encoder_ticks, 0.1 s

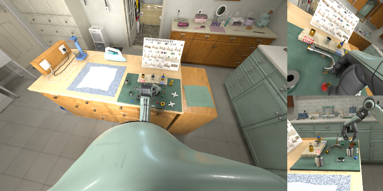R joints 15 6 129 -17 -101 20, 522 -163 93, 0 0 -100, 72 -69 1, 33, tips 20 30 149, 31 82 150, 8 83 150, -13 49 80. Torso joints 654. Camera 99 -12 762, 55 -10 -83, -18 -98 0
2220,2120,3511,1853,903,2276,33,20,30,149,31,82,150,8,83,150,-13,49,80,654

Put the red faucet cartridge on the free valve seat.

2218,2115,3509,1853,906,2279,33,19,30,149,31,82,150,8,83,150,-14,49,79,654
